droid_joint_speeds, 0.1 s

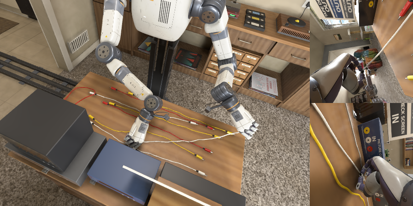R joints 49 -9 -82 59 -1 -79 44, 583 85 801, 20 -52 -83, 93 37 0, 2, tips 17 34 107, 18 59 108, 6 43 74, -10 41 66, -21 39 60. L joints -18 32 14 120 -28 -77 4, 375 577 931, -21 82 -53, -95 -30 -10, 2, tips 18 -34 107, 19 -57 108, 7 -46 62, -10 -43 56, -22 -42 51. Torso joints 750. Camera 900 251 1572, -60 -15 -79, -36 93 10

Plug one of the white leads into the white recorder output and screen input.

[0.00, 0.00, 0.00, 0.00, 0.00, 0.00, 0.00, 1.00, 0.010, 0.065, -0.029, 0.011, -0.056, -0.029, 0.000, 0.000, 0.000, 0.000, -0.001, -0.010, -0.002, 0.001, -0.010, 0.00, 0.00, 0.00, 0.00, 0.00, 0.00, 0.00, 1.00, 0.000, 0.000, 0.000, 0.000, 0.000, 0.000, 0.000, 0.000, 0.000, 0.000, 0.000, 0.000, 0.000, 0.000, 0.000, 0.000]
